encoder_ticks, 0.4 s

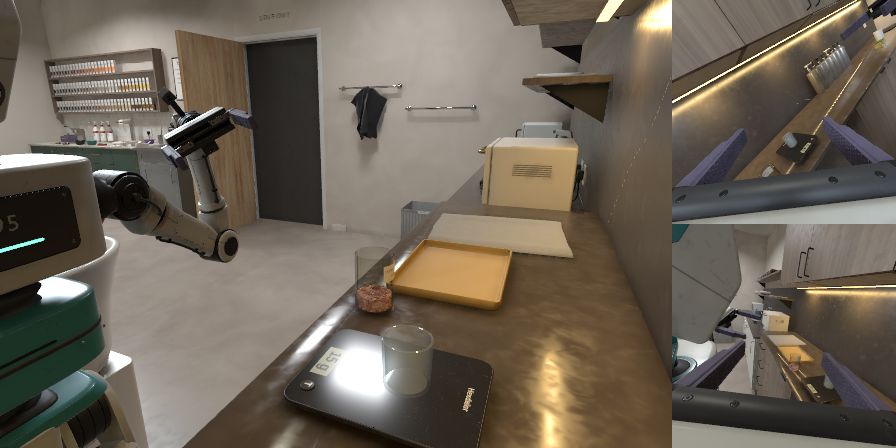R joints 58 53 12 144 -67 66 25, 262 -92 336, 35 93 -7, 93 -35 -1, 128. L joints -1 51 91 142 -54 87 -15, 257 299 281, 82 -57 -7, -54 -72 -43, 128. Torso joints 351. Camera 766 -261 339, -43 86 -28, 90 44 -2
2708,2649,2187,3682,1288,2800,2334,128,2042,2627,3088,3667,1430,3037,1881,128,351

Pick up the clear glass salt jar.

2708,2649,2187,3682,1289,2801,2333,128,1992,2627,2876,3660,1225,2917,1830,128,351
